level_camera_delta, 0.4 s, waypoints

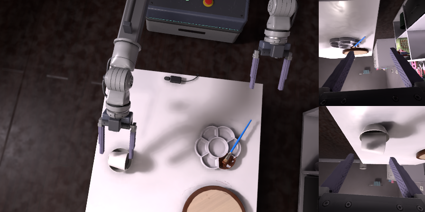R -130 885 42, -9 62 -78, 99 -5 -16, 80. L 341 871 250, -4 57 -82, 100 0 -5, 80. Camera 972, 0 98 21, 100 0 0

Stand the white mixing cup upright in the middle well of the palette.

R500505500 L500504500500500500500
